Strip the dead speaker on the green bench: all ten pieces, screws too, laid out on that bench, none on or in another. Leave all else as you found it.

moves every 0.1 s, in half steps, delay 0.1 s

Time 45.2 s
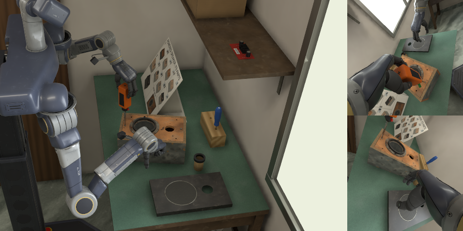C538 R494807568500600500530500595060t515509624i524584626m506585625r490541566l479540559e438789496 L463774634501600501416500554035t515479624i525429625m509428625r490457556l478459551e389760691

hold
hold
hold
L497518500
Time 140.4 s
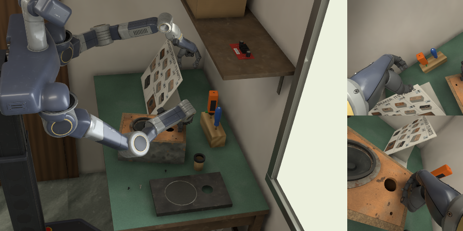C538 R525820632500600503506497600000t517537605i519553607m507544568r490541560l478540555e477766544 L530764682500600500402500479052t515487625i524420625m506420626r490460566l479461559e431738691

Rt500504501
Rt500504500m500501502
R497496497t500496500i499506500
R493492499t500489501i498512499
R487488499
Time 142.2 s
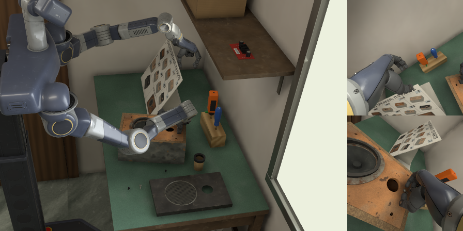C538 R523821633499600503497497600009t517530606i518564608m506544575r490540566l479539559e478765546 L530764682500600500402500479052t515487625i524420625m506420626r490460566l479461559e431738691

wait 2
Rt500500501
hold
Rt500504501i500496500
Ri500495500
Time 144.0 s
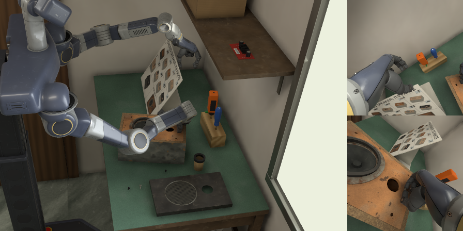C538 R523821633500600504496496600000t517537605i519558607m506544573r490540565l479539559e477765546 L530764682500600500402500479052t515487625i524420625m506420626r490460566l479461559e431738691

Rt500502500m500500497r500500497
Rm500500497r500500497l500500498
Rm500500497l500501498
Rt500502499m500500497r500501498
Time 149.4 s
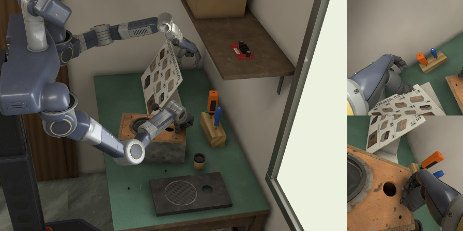C538 R525821632501600504539496592000t517535606i519556608m506543574r490540566l479539559e474772539 L530764682500600500402500479052t515487625i524420625m506420626r490460566l479461559e431738691

Rt500503500
Rt500503500i500497500
Rt500503500i500500501
Rt500500499i500498499
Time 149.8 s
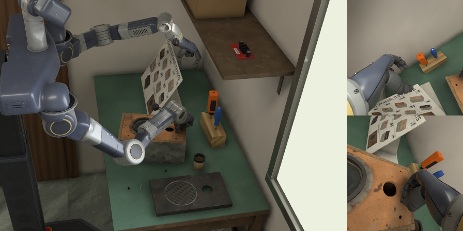C538 R525821632501600504539496592000t517537606i519553608m506543574r490540566l479539559e474772539 L530764682500600500402500479052t515487625i524420625m506420626r490460566l479461559e431738691

Rt501502498i501496498m500500497r500500497l500500498
Rt501504497i501493496l500500497
Ri501494497m500500497r500500497
Rt500506498i501494497m500500497r500500497l501501497
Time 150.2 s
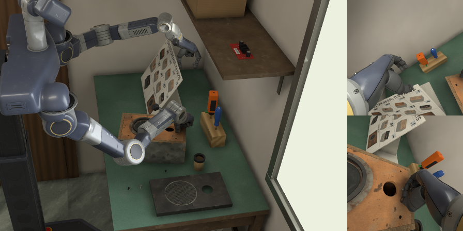C538 R525821632501600504539496592000t518538605i519552607m507543572r490540564l479539558e474772539 L530764682500600500402500479052t515487625i524420625m506420626r490460566l479461559e431738691

Rm500500497r500500497
Rm500500497r500500497l501501498
Rm500500497r500500497l500500498
hold
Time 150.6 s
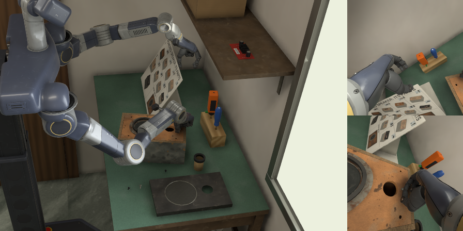C538 R525821632501600504539496592000t518538606i519552608m507543568r490540560l479540554e474772539 L530764682500600500402500479052t515487625i524420625m506420626r490460566l479461559e431738691

Rm500500497r500501497l500500498
hold
Rm500500497l500501498
hold
Rm500501498r499501499l500501499
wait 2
Rm500501500r500502499l500501500
R497500497
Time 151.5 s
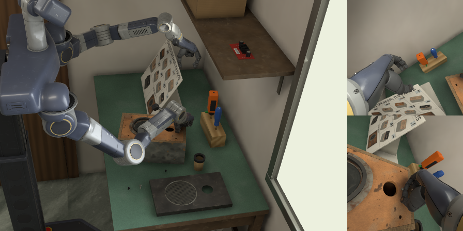C538 R525821632501600504539496592000t518538606i519552608m507544563r490542556l478541551e474772539 L530764682500600500402500479052t515487625i524420625m506420626r490460566l479461559e431738691

R497496497
R497492497
R498488496
R500486497e510490498
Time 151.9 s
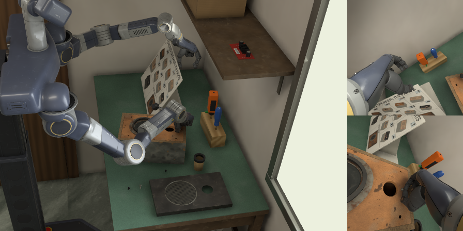C538 R524821632501600503539497592000t517538606i519552608m507545563r490543556l478542551e474772539 L530764682500600500402500479052t515487625i524420625m506420626r490460566l479461559e431738691

R499484499
R497484497
R498490496
hold
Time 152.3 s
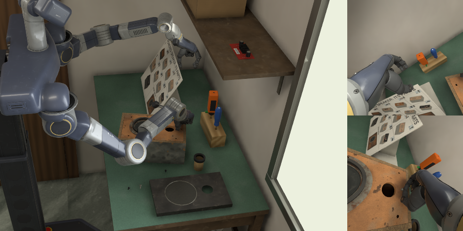C538 R524818632501600503539496592000t517538606i519552608m507545563r490543556l478542551e475771538 L530764682500600500402500479052t515487625i524420625m506420626r490460566l479461559e431738691

hold
hold
R494484495
R490472488500504500500
R476468464500510500500
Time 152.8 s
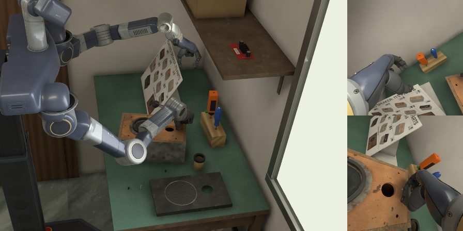C538 R524816631501600503539496592000t517538606i519552608m507545563r490543556l478542551e475771538 L530764682500600500402500479052t515487625i524420625m506420626r490460566l479461559e431738691

R461472439500518500500
R447474419500524500500
R437476406499528501500
R432486399499532501500
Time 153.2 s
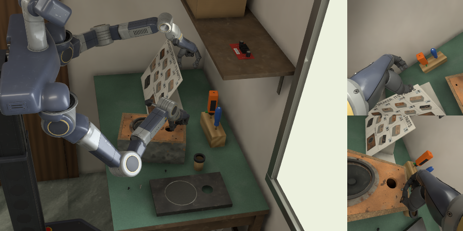C538 R517810620502600504550496587000t517538606i519552608m507545563r490543556l478542551e470778527 L530764682500600500402500479052t515487625i524420625m506420626r490460566l479461559e431738691

R434498401499534501500
R438526408499532501500
R449556420497526500500
R465588449497516500500
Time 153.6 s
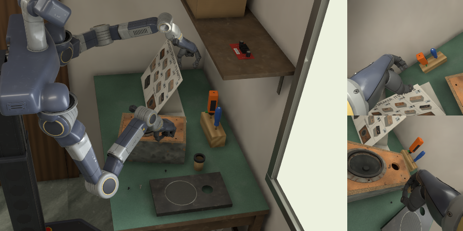C538 R504810599502600504569496572000t517538606i519552608m507545563r490543556l478542551e448791516 L530764682500600500402500479052t515487625i524420625m506420626r490460566l479461559e431738691

R484608477
R494612492
R497604497
R497584497
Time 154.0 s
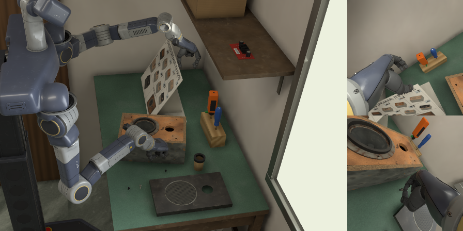C538 R499832592502600502574497567000t517538606i519552608m507545563r490543556l478542551e427797517 L530764682500600500402500479052t515487625i524420625m506420626r490460566l479461559e432738691

R497564497
R497552497
R497546497
R500534497
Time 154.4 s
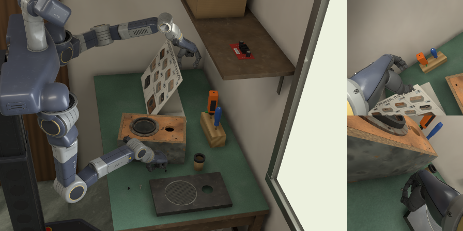C538 R499847592502600502574497567000t517538606i519552608m507545563r490543556l478542551e423797518 L530764682500600500402500479052t515487625i524420625m506420626r490460566l479461559e432738691

R500520497
R500508497i502493496
hold
hold
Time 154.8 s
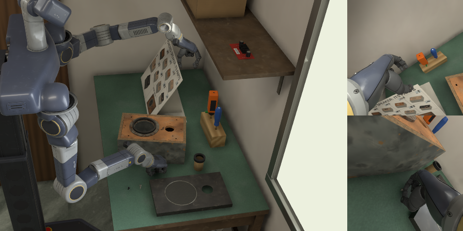C538 R499853592502600502574497567000t517538606i520551608m507545563r490543556l478542551e424797518 L530764682500600500402500479052t515487625i524420625m506420626r490460566l479461559e432738691

hold
hold
hold
R499500499t502505497
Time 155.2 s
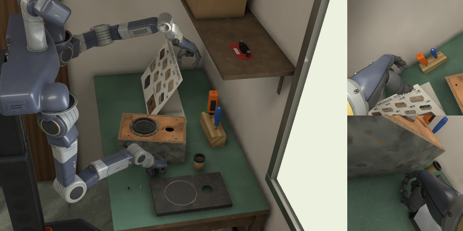C538 R499853592502600502574497567000t517538606i524549607m507545563r490543556l478542551e423797518 L530764682500600500402500479052t515487625i524420625m506420626r490460566l479461559e432738691

R500500500
hold
hold
hold
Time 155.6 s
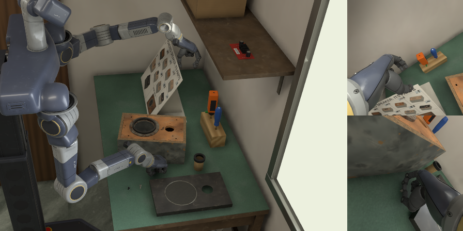C538 R499853592503600502574497567000t517538606i524549607m507545563r490543556l478542551e424797518 L530764682500600500402500479052t515487625i524420625m506420626r490460566l479461559e432738691

Rt502503499i498498498
Rt500501500i499500500
Rt500498500i501501500
Rt500497500i502502500
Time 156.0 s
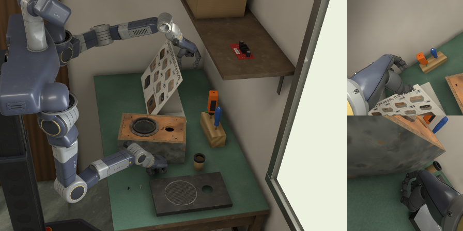C538 R499853592502600502574497567000t517538606i523550608m507545563r490543556l478542551e424797518 L530764682500600500402500479052t515487625i524420625m506420626r490460566l479461559e432738691

Rt500495500i502504500
Rt500491501i501512501m500499504r500499502l500499501
Rt500493501i497512501m500499506r500498506l501498505
Rt501497500i495509500m500500506r500499504l500499503
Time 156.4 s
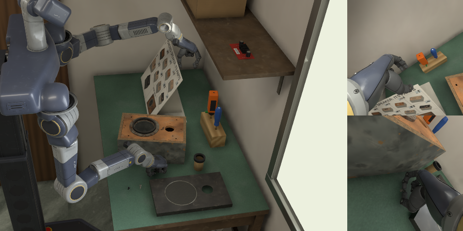C538 R499853592502600502574497567003t517532607i525555608m507545564r490543556l478542551e424797518 L530764682500600500402500479052t515487625i524420625m506420626r490460566l479461559e432738691

Ri494504499m499500506r500497504l501498505
Rm499499505r500498504l500499504
R499488499i498500500m500499504l501499504
R497470497i499500500
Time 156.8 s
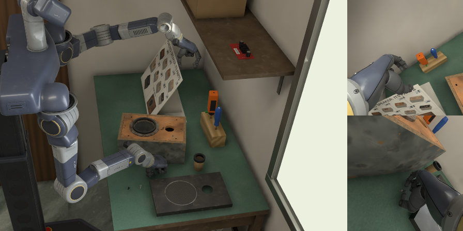C538 R499853592502600502574497567010t518529607i519564607m506544572r490540562l478539557e424797518 L530764682500600500402500479052t515487625i524420625m506420626r490460566l479461559e432738691

R497450497m500500501r500500502e505498494
R499432499l500500501
R500420497r500501501
R499416499r500501501
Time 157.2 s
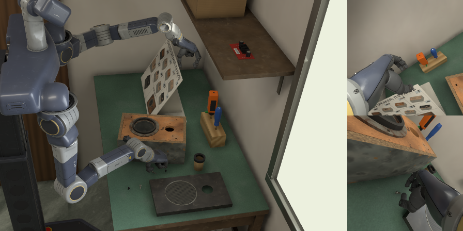C538 R499843592503600502574496567009t518529607i518564608m506543574r490539565l479539559e424797518 L530764682500600500402500479052t515487625i524420625m506420626r490460566l479461559e432738691

R499418499
R499420499
R497432497
R497450497
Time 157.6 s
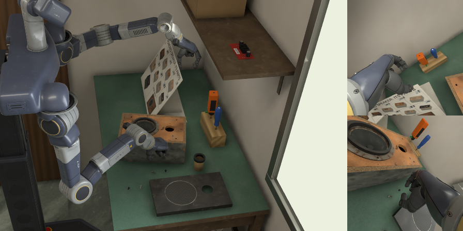C538 R499825593503600502574496567010t518529607i518564608m506543574r490540566l478539560e430796517 L530764682500600500402500479052t515487625i524420625m506420626r490460566l479461559e432738691

R499470499
hold
hold
R497500497
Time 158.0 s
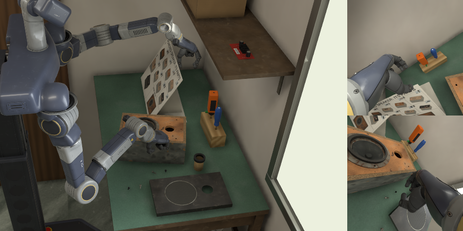C538 R499818593503600502574497567010t518529607i518564608m506543574r490540566l478539560e434795516 L530764682500600500402500479052t515487625i524420625m506420626r490460566l479461559e432738691

hold
Rt500500501i499501502m500500501
Rt500493509i499509511m500501512
Rt501478517i500524517m499511532
Rt500466516i504534514m498540547
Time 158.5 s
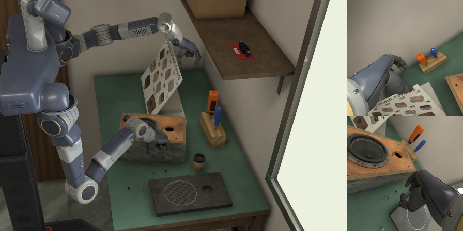C538 R499818593503600502574497567016t518526612i517571616m506543581r490540566l478539560e434795516 L530764682500600500402500479052t515487625i524420625m506420626r490460566l479461559e432738691

Rt500466507i504528505m501559537
Rt497480499i506516499m501545517
Rt497491498m502527502
Rm501510500
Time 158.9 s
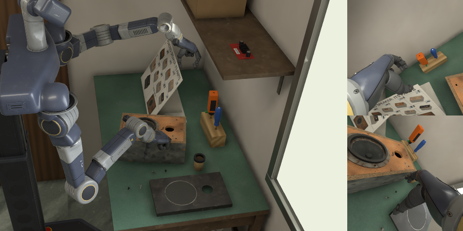C538 R499818593502600502574497567096t517489623i522603625m506598625r490540566l478539560e434795516 L530764682500600500402500479052t515487625i524420625m506420626r490460566l479461559e432738691

hold
Rm500502500
R499488499t500510501i500491501m500491500 L490504493500506500500t500504500i500496500m500496500
R499468499t500516502i500488501m500489500e529494492 L477516484500518497500
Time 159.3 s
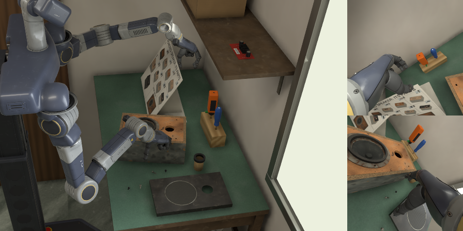C538 R499818593502600502574497567096t515488623i524605625m507606626r490540566l478539560e434795516 L530764682500600500402500479052t515487625i524420625m506420626r490460566l479461559e432738691

R496448504500498500500t500515501i500487500m500489500 L459532473500534497500
R489436517500494500500t500512500i500490500m500489500 L442548465500548497500
R485446527503480500500t500504500i500496500m500489500 L435556459498556496500
R485468527503460500500t500504500i500495500m500495500 L430560457498560496500e439556498
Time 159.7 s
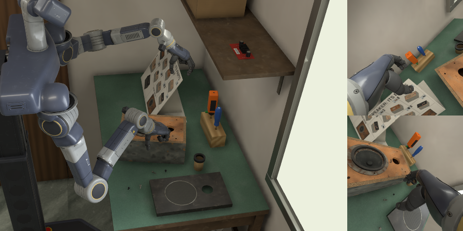C538 R498807595503600502571496570068t515506625i524589626m507590626r490540566l478539560e443793515 L521773676502600500400502508059t515491625i524416625m506416626r490460566l479461559e423746693

R485486527504446498500t500501500i500501500m500500499 L428560455498562496500
R483494530504442498500t500506500i500499500m500500499r500500499l500500499 L429560453498562496500
R483496533506442500500t500502500i500497500m500497500r499500500l501500500 L429562453499562499500
R482498537506440500500t500502500i500497500m500498500r500500499 L430562455499562499500
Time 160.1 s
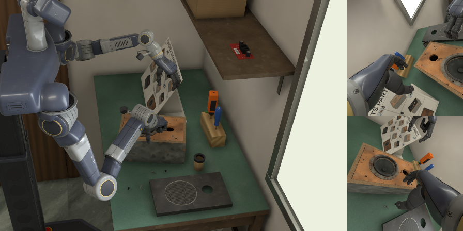C538 R495804602502600505539494592062t515510625i524588626m507587625r490540566l478539559e451790514 L506786666505600497414506551060t515491625i524416625m506416626r490460566l479461559e410758691

R482500537504440498500t500499500m500498501r500500501 L429562456496562499500e471534484
R482500535504442498500i500499500m500499500 L429562456496562499500e475528485
R483504533506446500500 L430560457496560499500e482524484
R483508533506454500500 L435558459496556499500e490520485
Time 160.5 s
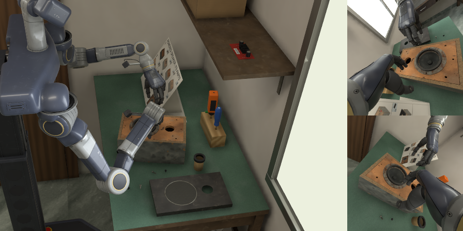C538 R491804611499600509495491600060t515510625i524585626m506584625r490540566l479539560e462784516 L491800656505600493446508584060t515491625i524416625m506416626r490460566l479461559e403767687

R485518527503468500500 L445548465497548500500
R489530515 L461532475499534501500
R493528505 L477518484500520500500
hold
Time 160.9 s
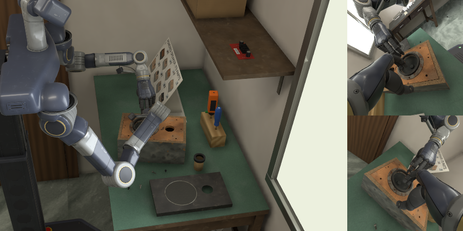C538 R488809616497599510477490597059t515510625i524584626m506584625r490540566l479539560e467781520 L481809650503599490475510596060t515491625i524416625m506416626r490460566l479461559e401770684

hold
R500500497 L499498499
hold
hold
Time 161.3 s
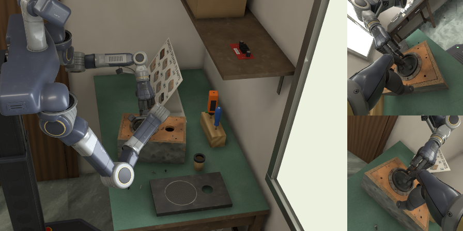C538 R488810616497599510477490597059t515510625i524584626m506584625r490540566l479539560e466782520 L480810649503599490477511597060t515491625i524416625m506416626r490460566l479461559e401771684

R497498497
R497500497 L497502497
R498512496500498500500 L497514500
R498526496 L499526501
R498530496 L499530501
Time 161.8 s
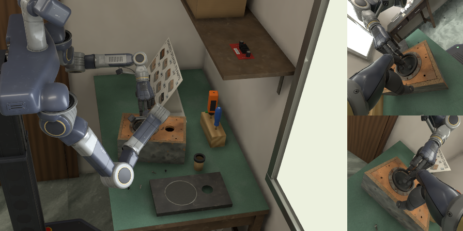C538 R488811616497599510476490597059t515510625i524584626m506584625r490540566l479539560e465782520 L480811650502599490476511597060t515491625i524416625m506416626r490460566l479461559e401771683

R501528493 L497528503
R502518489 L496518507
R501506484 L496506510
R501500484e500498489 L495500512
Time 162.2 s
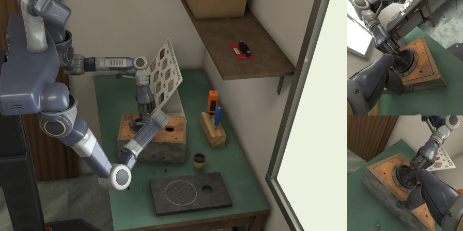C538 R489817615497599510476490597059t515510625i524584626m506584625r490540566l479539560e463784520 L480817651502599490476511597060t515491625i524416625m506416626r490460566l479461559e400773682

R502500483 L495500514
R504500481 L494500516
R504500481 L494498516
R504500484i500493500m499493500 L495498514i499507500m500506499
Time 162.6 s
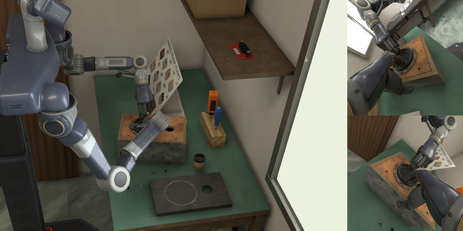C538 R489817613497599510476489597065t515510625i524589625m507590625r490540566l479539560e462784518 L479817653503599489477511597065t515491625i524410625m506411626r490460566l479461559e399773682

Ri500491500m499491500 Li499510500m500509498
Ri500488500m499488499 Li499512500m500512498
Ri500486500m499487499 Li500514500m500513498
Ri500485500m499485499 Li500515500m500515498
R502498489i499484500m499484499 Li499516500m499516498
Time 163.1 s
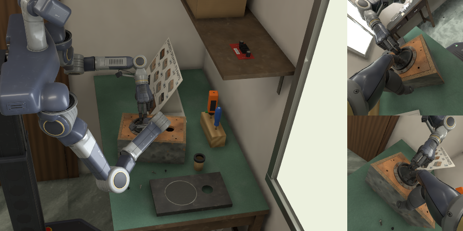C538 R489817612497599510476489596067t515509625i524591625m506591626r490540566l479539560e462784517 L479817654503599489477511597067t515491625i524409625m507409625r490460566l479461559e399773682

Ri499483500m499483498 Li499517500m499517498
Ri499482500m499482498 L496498510i499518500m499518498
R504498487i499481499m499482497 L496496510i499519500m500518498
R505488486i500480499m500481497 L496488513i499519499m500519497
R505474486m500481496 L495474514i499520499m499519497
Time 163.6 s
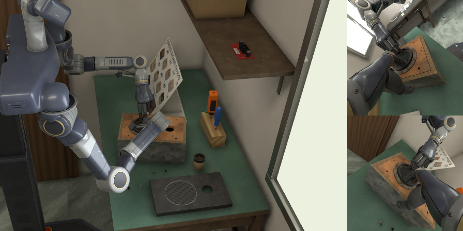C538 R489817612497599510476489596065t515509625i524589625m506589626r490540566l479539560e462784517 L479817653503599489477511597065t515491625i524411625m507411626r490460566l479461559e399773682

R507456487i499479498m499480496 L495454514m499519497e501478520
R508440486i499479498 L496438516i499521498m499520496e502472524
R506432484i499478498m499480496 L496430516i499521498m499520496e505470524
R506432484i499478498m499479496 L496432516i499522498m499521496
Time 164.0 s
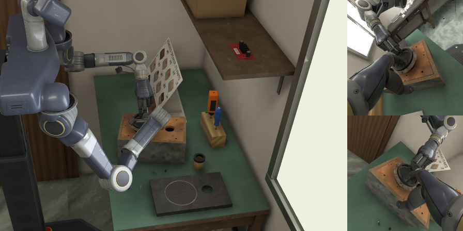C538 R489809613497599510476489596063t515509625i524588625m507588626r490540566l479539560e465782518 L479809653503599489477512597064t515491625i524412625m507412626r490460566l479461559e400770685

R506442484m499479496 L495442517
R506458484i498477498m499479495 L495456517i499522497m499522495
R506476484i498477497m499478495 Li499523497
Ri498476497 L496492516i499523497m499523495
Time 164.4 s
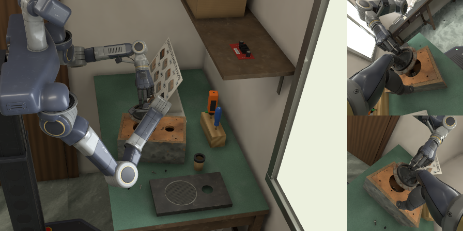C538 R489797613497599511476489596063t515509625i524587625m507587626r490540566l479539560e469778519 L479797653503599489477512597063t515491625i524413625m506412626r490460566l479461559e401766688

Li499523497
R508498480i499476497m498478494 Li499523497m499522494
R508496474i499475497m498478494 L495496514i499523497m499522494
R505492459m499477494 L494492497i498524497m499523494
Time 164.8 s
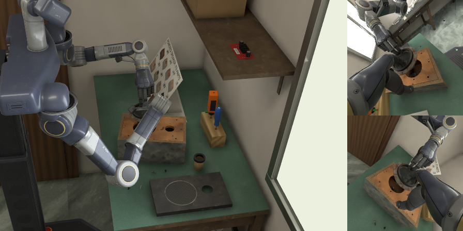C538 R489796613497599511476489596062t515510625i523587625m506586625r490540566l479539560e470778519 L479796653503599489477512597062t515491625i524414625m506414626r490460566l479461559e401765688

R503488438 L492486476
R502480412i499475497 L490478452e503500500
R500474394499502499500i499474497m499477494e471512443 L488474434503498500500i499524497m500523494e508498500
R499472387i499474496e467510442 L487472425i499525497e517500499
